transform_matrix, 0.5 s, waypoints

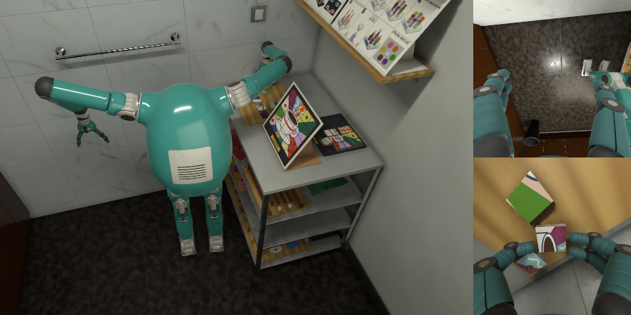R 530 -486 892, 0 0 -100, 49 87 0, 47, tips 0 -33 129, 12 32 131, -12 32 131. L 223 520 812, 0 0 -100, 0 -100 0, 126, tips 0 75 145, 12 -74 147, -12 -74 147. Base. Camera -1231 -33 2109, 68 -11 -72, -15 -99 1
right matrix: -0.874 0.485 -0.004 0.530 0.485 0.874 -0.002 -0.486 0.003 -0.004 -1.000 0.892; gripper: 0.047; thumb: 0.000 -0.033 0.129; index: 0.012 0.032 0.131; middle: -0.012 0.032 0.131
left matrix: 1.000 0.001 0.001 0.223 0.001 -1.000 -0.002 0.520 0.001 0.002 -1.000 0.812; gripper: 0.126; thumb: 0.000 0.075 0.145; index: 0.012 -0.074 0.147; middle: -0.012 -0.074 0.147
base: 0.000 0.000 0.000

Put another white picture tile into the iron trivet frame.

right matrix: -0.879 0.477 0.002 0.532 0.477 0.879 0.004 -0.488 0.001 0.005 -1.000 0.877; index: 0.012 0.031 0.131; middle: -0.012 0.031 0.131
